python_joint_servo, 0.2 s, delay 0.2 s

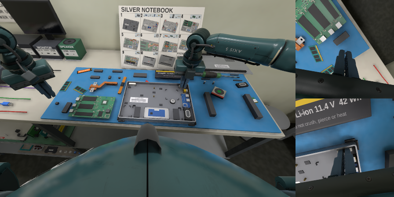R joints 88 36 -96 89 -92 82 57, 507 -168 41, 1 1 -100, -7 -100 -1, 4. L joints 108 76 -109 112 -86 88 -110, 396 366 101, 0 0 -100, -57 82 0, 4. Torso joints 369. Base. Head 0 52. Camera 103 0 441, 62 0 -78, 0 -100 0
right.servo_j([1.542, 0.633, -1.675, 1.562, -1.598, 1.438, 1.002])
right.gripper.move(0.004)
left.servo_j([1.893, 1.318, -1.894, 1.958, -1.502, 1.533, -1.911])
left.gripper.move(0.004)
torso.move(0.369)
base.move(0.000, 0.000, 0.000)
head.move(-0.002, 0.899)

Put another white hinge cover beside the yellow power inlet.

right.servo_j([1.562, 0.648, -1.663, 1.573, -1.576, 1.467, 0.993])
right.gripper.move(0.007)
left.servo_j([1.896, 1.320, -1.893, 1.960, -1.501, 1.536, -1.910])
left.gripper.move(0.007)
